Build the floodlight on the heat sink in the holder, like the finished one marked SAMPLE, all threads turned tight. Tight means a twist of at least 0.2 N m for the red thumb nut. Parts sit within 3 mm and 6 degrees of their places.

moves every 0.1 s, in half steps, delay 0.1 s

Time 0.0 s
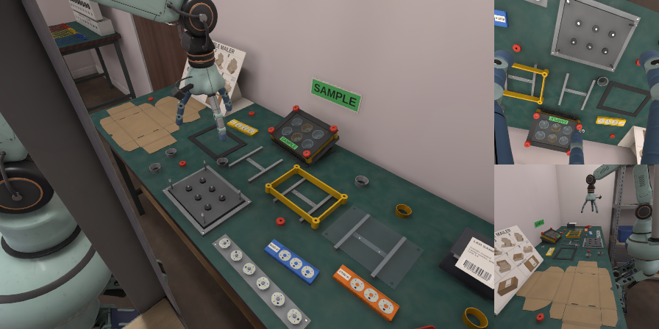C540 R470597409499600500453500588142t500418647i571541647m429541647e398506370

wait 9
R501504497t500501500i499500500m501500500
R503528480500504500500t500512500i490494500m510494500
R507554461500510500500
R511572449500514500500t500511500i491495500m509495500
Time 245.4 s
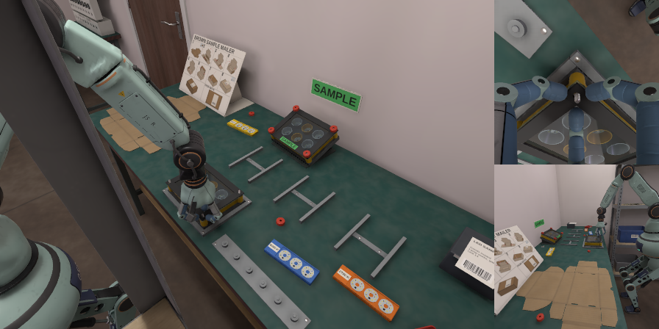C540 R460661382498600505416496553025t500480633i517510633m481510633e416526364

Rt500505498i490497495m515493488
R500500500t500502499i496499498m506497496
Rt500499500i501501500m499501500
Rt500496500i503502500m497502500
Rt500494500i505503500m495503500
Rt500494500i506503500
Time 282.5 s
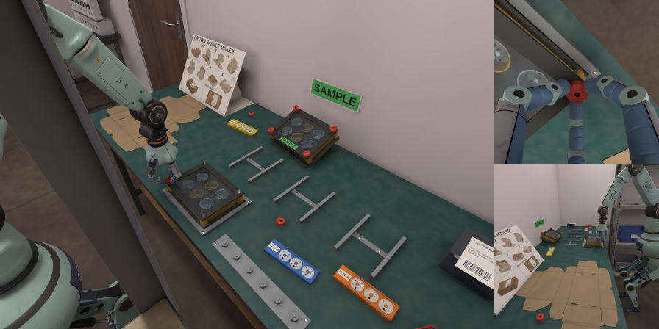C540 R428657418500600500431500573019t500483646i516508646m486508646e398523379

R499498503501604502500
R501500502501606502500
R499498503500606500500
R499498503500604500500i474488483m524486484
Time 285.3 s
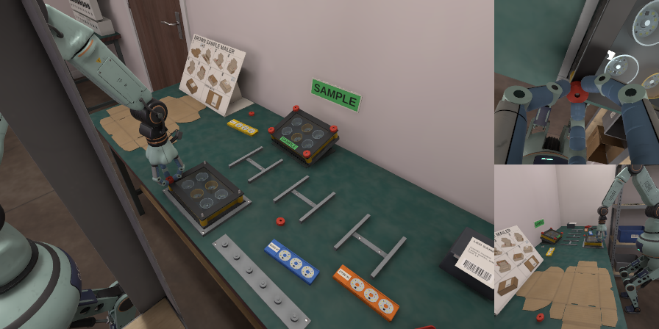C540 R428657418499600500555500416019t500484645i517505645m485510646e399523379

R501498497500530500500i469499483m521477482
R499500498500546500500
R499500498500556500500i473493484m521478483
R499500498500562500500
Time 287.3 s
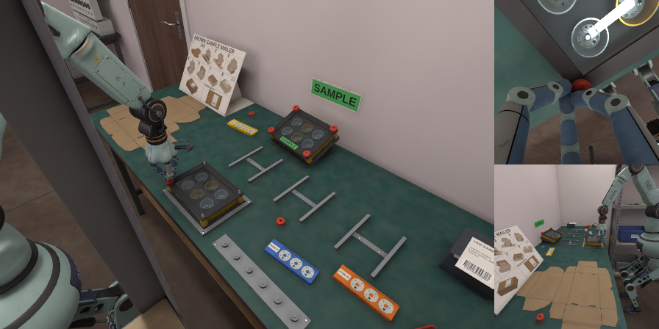C540 R428655419500600501456501410006t500484647i496503641m490493645e398522378

R501506497t500522489i489488489m526497484
Rt500522487i485487486m528495481
Rt500518490i488488490m526497485
R500500500500500500500t500513493i493491494m521500489
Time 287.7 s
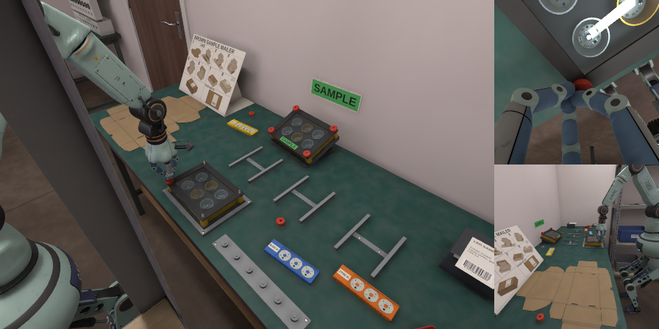C540 R428655419500600501456501410002t500489646i495503641m491493645e398522378

Rt500508496i500494498m515503494
Rt500503498i505497501m510506497
Rt500502498i506498501m509507498
R500500500500500500500
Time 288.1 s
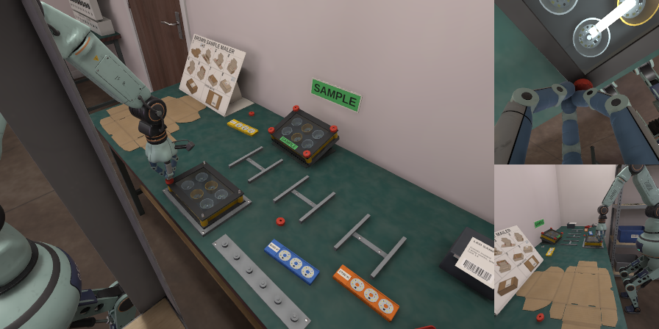C540 R428655419500600501455501410001t500488646i498504642m491495645e398522378

Ri503497500m509506497
Rt500504497i500496499m510505496
Rt500505497i498496498m511504496
Rt500505497i497495497m512503495
Rt500503498i500496499m507501497
Rt500495500i509502502m498506500
Rt500487501i520508504m487513502
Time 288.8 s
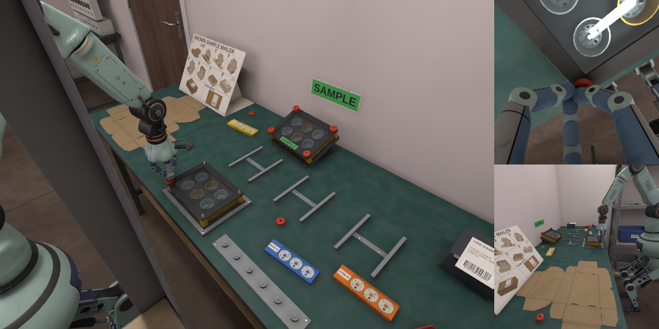C540 R428655419500600501455501411001t500488645i501503642m490497644e398522378

Rt500484502i523511505m483515503
Rt500488502i521511505m485515503
Rt500495501i517510505m494509501
Ri515509505m500504500
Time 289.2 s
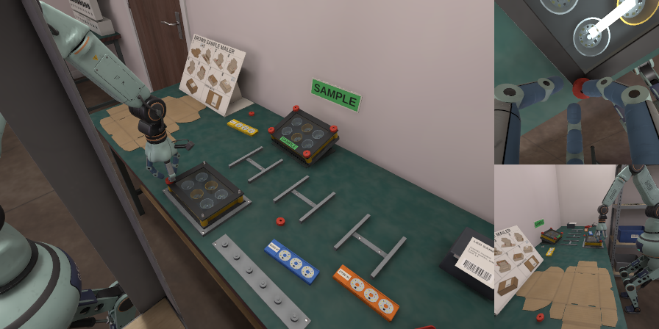C540 R428655419500600501455501410031t500474646i515509643m475511647e397522378

Rt500501500i514508505m503501500
R500508496498472501500i514508505
R501514491497430499500i514508506
R503516490497402499500t500501500i515508506m501499500
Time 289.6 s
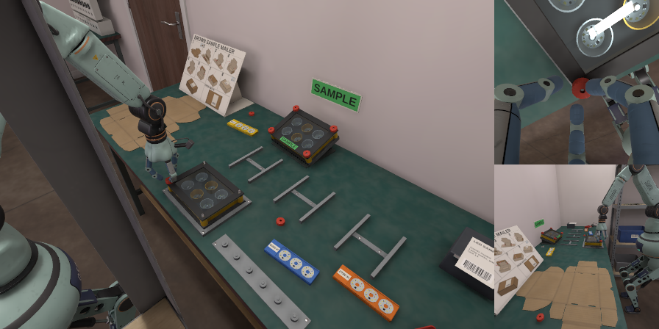C540 R428655419500600500478500402033t500474647i518512644m477513647e398522378

R502514495500394500500t500501500i511505505m501499500
R500502500500396500500t500501500i496497499
R498498501500396500500i491495498
R500500500500394500500
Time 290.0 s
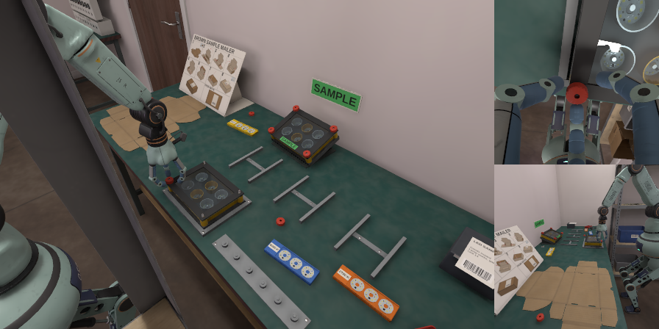C540 R428657418500600500546500411039t500475646i528516649m478513647e398523379

R502500499500394500500
R500500500500394500500i498499499
R500500500500396500500
R500500500500396500500t500505500i494497499m505497499
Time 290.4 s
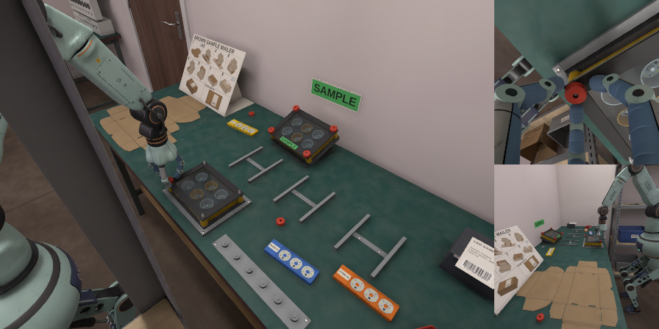C540 R428657418500600500596500472034t500475647i522512647m478513647e398523379

R500500500500396500500i495497500m505497500
R500500500499420498500t500505500
R500500500500462500500t500505500i496497500m504498500
R500500500500490500500t500499500i495497500m505497500
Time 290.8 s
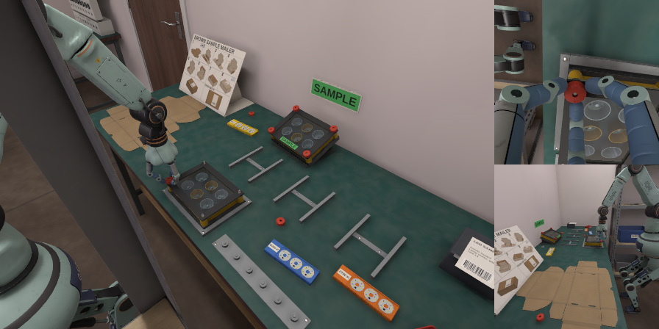C540 R428657418500600500593500536024t500479647i517510647m482510647e398523379

Rt500499500m501500500
Rt500505498i495498498m505497497
Rt500514494i486492491m516491491
Rt500521490i477487484m524486484
R500500500500514500500t500517492i481489488m520489488
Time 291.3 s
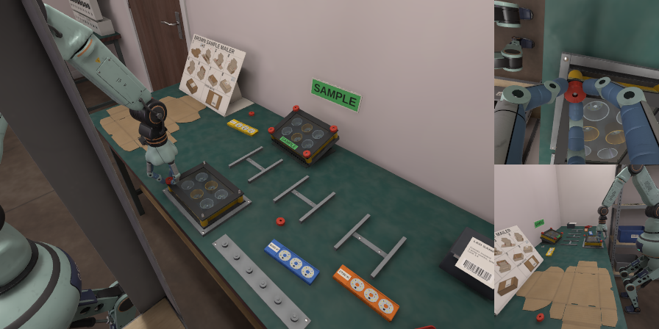C540 R428657418500600500593500538020t500481646i514508646m484509647e398523379

R500500500500540500500t500516493
R500498500500556500500i482490489m519489489
R501498502500562500500
R501500502500564500500t500518491i477492486m518484487
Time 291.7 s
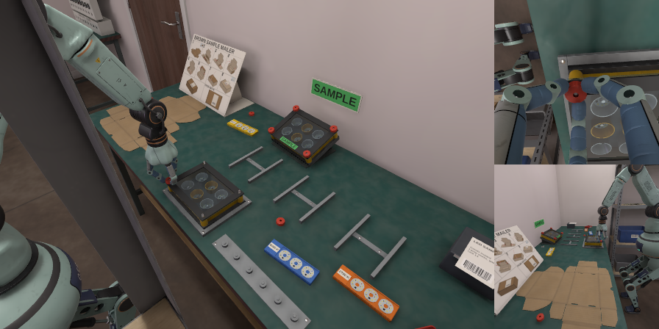C540 R428657418500600500600500508019t500481646i516505646m487512646e398523379

R500500500500564500500t500516493i478495489m516483489
R500498500500562500500t500515493i479499490m514481489
R500498500501562502500t500517491i476499488m515477487
R499498498503564501500t500519490i474500487m516473485
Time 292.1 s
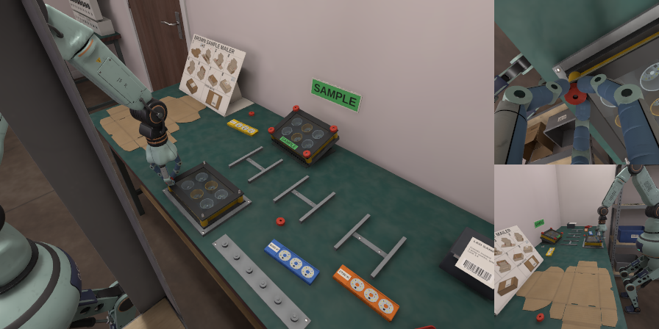C540 R428657418500600500592500461018t500483646i514501645m489516646e398523379

R499498496500564500500t500520489i473500485m518470482
R496498495500562500500i474501486m515468483
R494498496500562500500i475503487m513466483
R492498495498564501500t501519489i477505489m511465483
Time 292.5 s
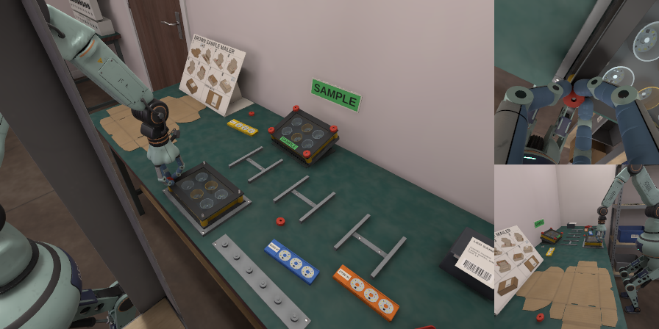C540 R429657419500600501563501423013t500485645i510499643m493518645e399523379

R491498493498564501500t501519489i478508490m510463483
R489498493499554503500
R486498492499536503500t500517491i481496488m510479489
R486498492498526501500
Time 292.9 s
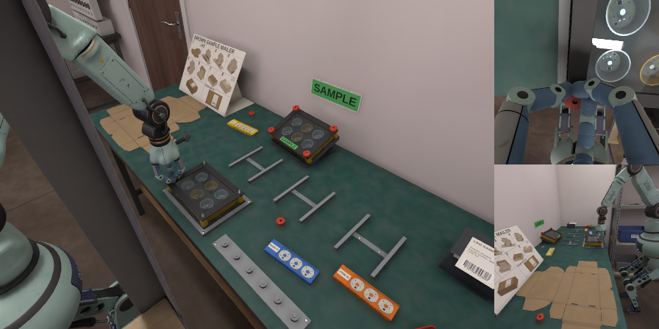C540 R430657419500600501526501403006t500488644i507497642m505514639e399523379

R485496493498522501500
R487496494498520501500
R489498493499520503500t500518491i480497488m501484495
R490500491501530502500t500517491
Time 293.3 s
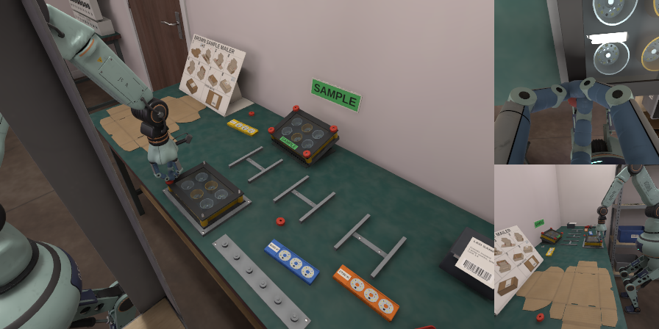C540 R429656419500600500509500400004t500489644i506492640m507506636e398523379

R495502491500546500500i481500489
R495502491498558501500t500518490i480500489m505488494
R494502489499560503500
R494502489499548503500i480500488
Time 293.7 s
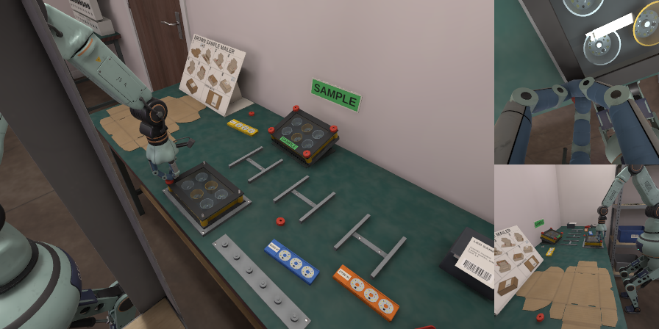C540 R428656419500600501473501404003t500490644i507491641m507504637e398523379

Rt500518490
Rt500496502i498512506m487499510
R496504491498500501500m488499510
Ri496512505
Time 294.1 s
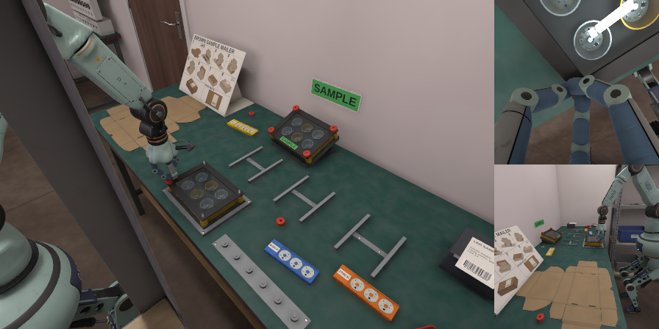C540 R428656419500600501458501409007t500486647i510491644m506502639e398522378

Rt500504498i493511500m490500505
R499502503500500500500t500513494i482504492m500496499
Rt500520489i473499484m508491491
Rt500520489i472497483m512489489
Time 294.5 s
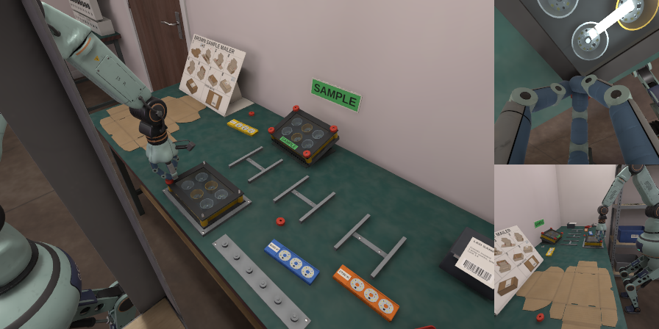C540 R429655419501600501457501410002t500489646i510494645m504502641e398522378

Rt500514492i477499487m508491493
Rt500509495i482502492m503494497
Rt500504498i487505496m498497501
R500500500500500500500t500502499i489506498m495498503
Ri490506498
Rm495497501
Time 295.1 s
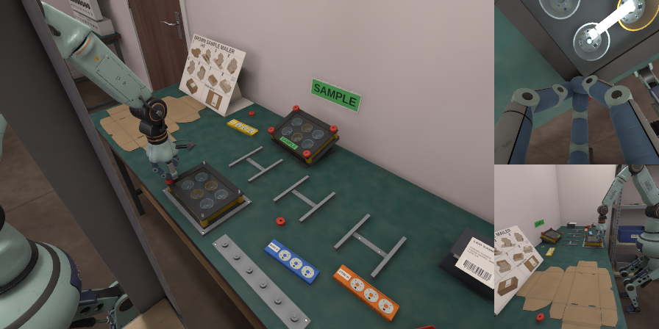C540 R429655419501600501457502410001t500490646i511495645m503503641e398522378

Ri489504496m497497500
R500500500500500500500t500504497i488503495m498496499
Rt500505497i487503495m500495499
Rt500506496i487502494m501495498
Ri486502494m502494498
Rt500507496i485501493m503494497
Rt500504497i490499494m500496498
Rt500495499i501505498m490502502
Rt500486501i512511501m478508504
Rt500483502i516514503m475510506
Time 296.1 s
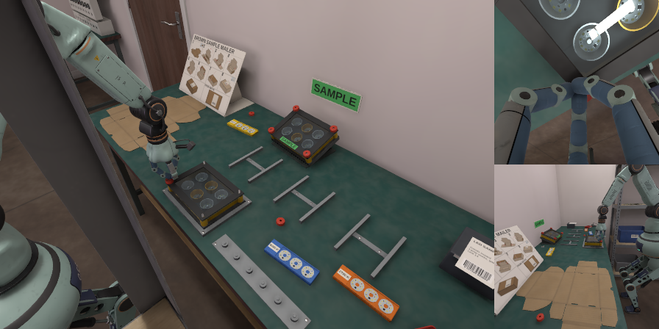C540 R429655419501600501457502410002t500488644i511497644m498503641e398522378

Rt500487502i515513503m479510505
Rt500495501i506511502m483509505
Ri500506501m485508505
Rm486508505
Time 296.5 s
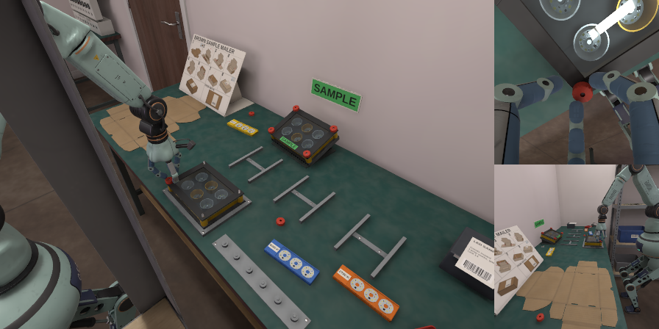C540 R429655419501600501457502410033t500474646i525512647m483509643e398522378

Rt500501500i498500500
Rm487508505
Rm500500501
Rm506497499
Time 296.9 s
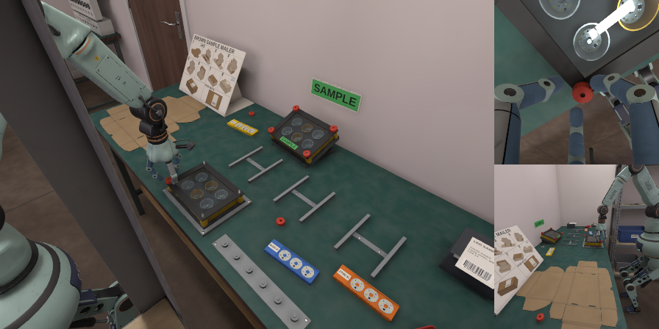C540 R429655419501600501457502410041t500475646i523513647m470517648e398522378

Rt500501500i499499499m508496498
hold
R499504498498474501500i499499500m503498499
R495508493496430501500
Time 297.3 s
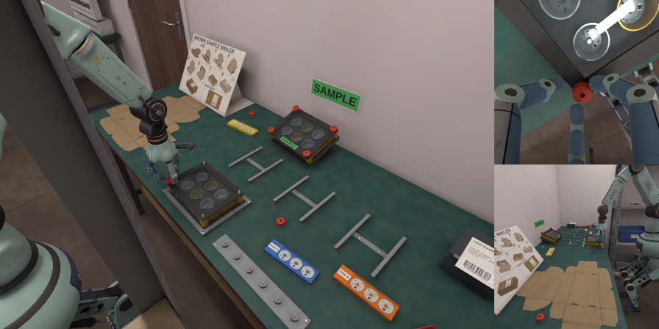C540 R429655419501600501459501409034t500475646i522512646m478513647e398522378

R495510491498404501500
R496506495500394500500
R497502499500394500500
R500500500500396500500
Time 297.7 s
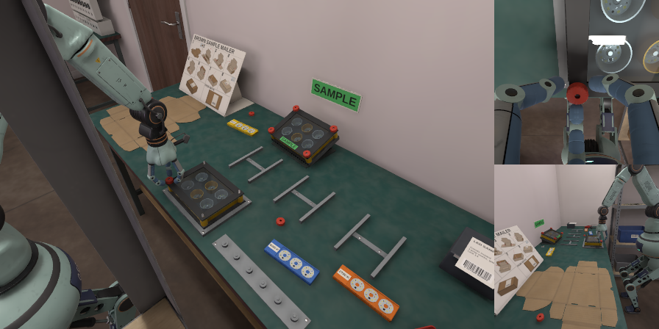C540 R428657418500600500529500404033t500476646i522512647m478512646e398523379

R500500500500396500500
R500500500499394498500
R500500500499396498500
R500500500500396500500
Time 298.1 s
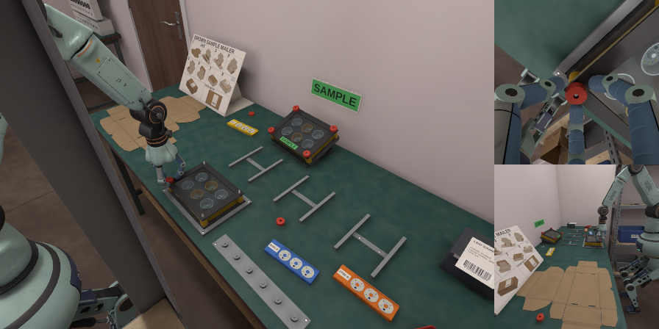C540 R428657418500600500589500454033t500476646i522512647m478512646e398523379

R500500500500394500500t500504500i495498500m504498500
R500500500500394500500
R500500500500418500500t500504500i495497500m504498500
R500500500500462500500t500504500i495497500m504498500
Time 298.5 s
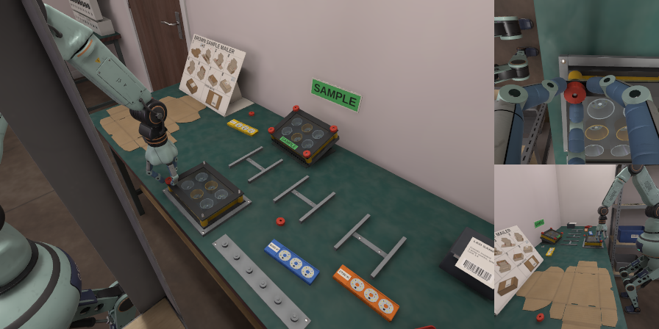C540 R428657418499600500595500530026t500479646i518511647m481511647e398523379

Rt500499500i495497500m504498500
Rt500499500i495497500m500500499
R500500500500500500500t500501500i498499499m502499499
Rt500510496i489494493m512494494
Rt500516493i482489488m520489490
Rt500516493i481489488m520489489
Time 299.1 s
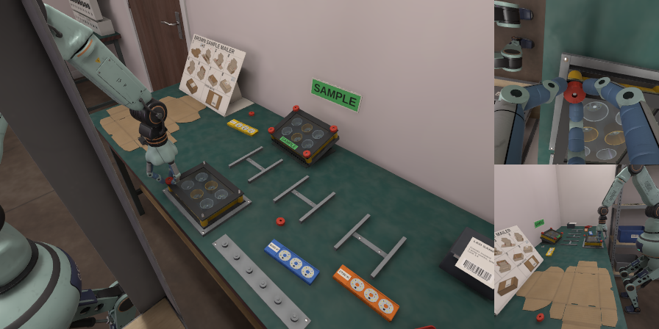C540 R428657418499600500592500539021t500481646i514508646m483510646e398523378

hold
hold
R500500500500504500500
R502500499500526500500
R500498500500550500500
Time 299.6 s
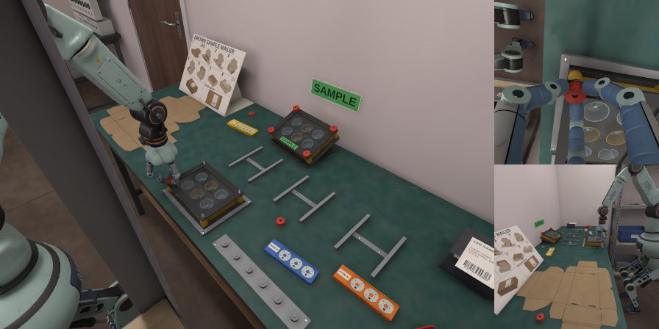C540 R428657418499600500594500535019t500481646i514508646m484510646e398523379

R500500500500560500500
R501500502500564500500t500515492i478491487m518486488
R500498500500564500500t500514493i479494489m515484490
R499498498500564500500i479497489m514482489
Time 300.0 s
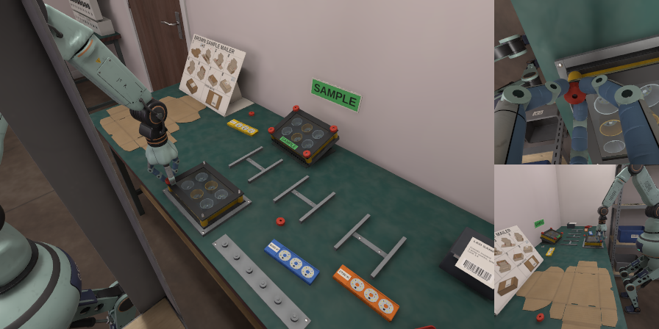C540 R428657418500600500599500490018t500482646i514503646m487514646e398523379

R499498498500562500500t500515493i478499489m514479488
R500498500500562500500t500517492i474499487m514476487
R499498496500564500500t500518491i473500486m516472484
R496498495501564502500t500519490i473501485m516469482
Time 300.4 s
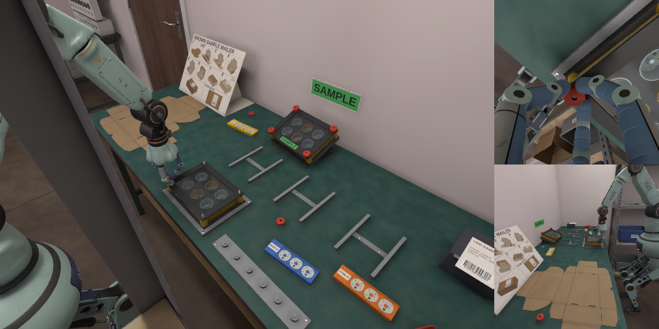C540 R428657419500600500584500445016t500483645i512500644m490517645e398523379

R496498495501564502500i474502486m514468483
R493498494498562501500t501520489i474503487m513465482
R490498495498546501500t501519489i476506489m511464482
R490498495498530501500t501520489i477508490
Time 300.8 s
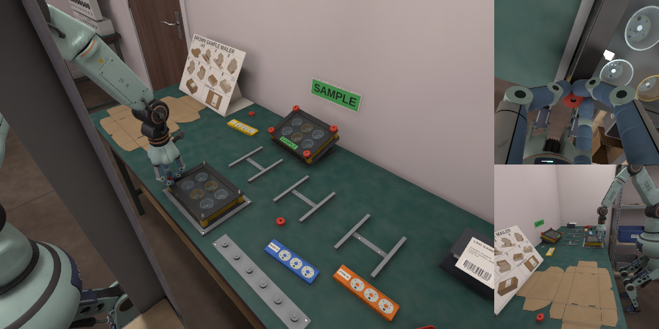C540 R429657419500600500551500414012t500485645i509498643m495518644e399523379

R489498493499524503500t500517490i480495486m513477486
R486498490499522503500t500515492i481495487m505485494
R484498491498520501500
R486498490498522501500
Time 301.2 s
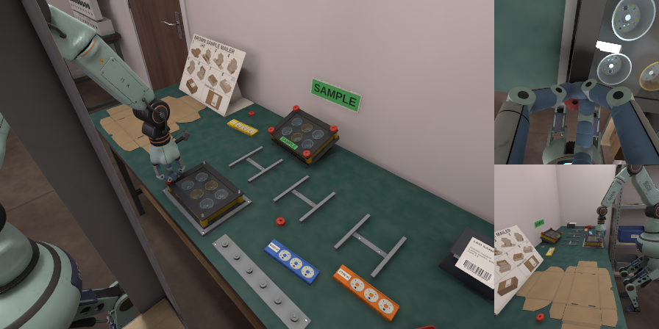C540 R430657419500600501535501406004t500489643i505495640m507510637e399523379

R486500490499538503500
R486500490499554503500t500516491m502485494
R488498490499562503500t500516492i480498489
R488498492498564501500
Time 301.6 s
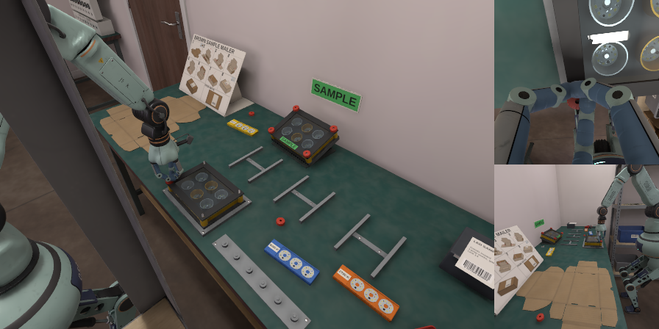C540 R429657419500600501503501400006t500489644i506493640m510508636e399523379

R491500493498564501500i479499488
R493502492499558503500t500518490i479499487m504488494
R493504492499536503500i478499487m505488494
R495504491t500497502i498511506m487499510
